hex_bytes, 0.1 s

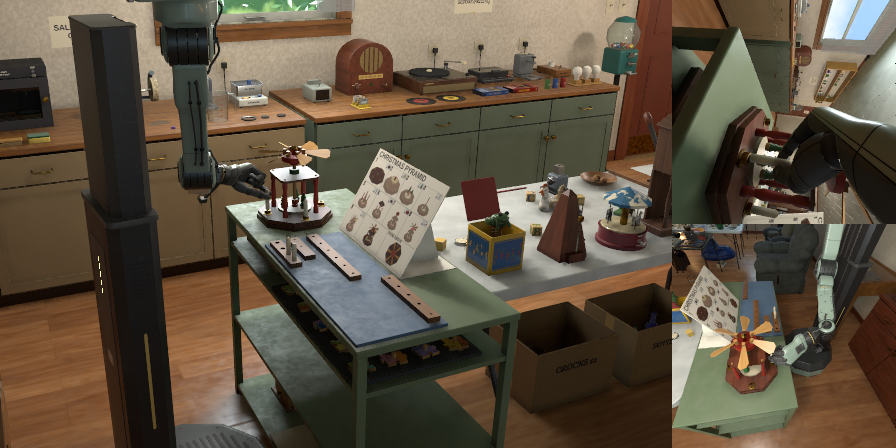R -227 869 2379, 85 52 -3, 12 -15 98, 0, tips 20 42 148, 22 69 150, 8 54 76, -14 51 67. Base. Camera 1772, 0 38 92, 100 -1 0

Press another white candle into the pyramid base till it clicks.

7E88007F1800800800FFF800800800800800800800800800800800800800800800
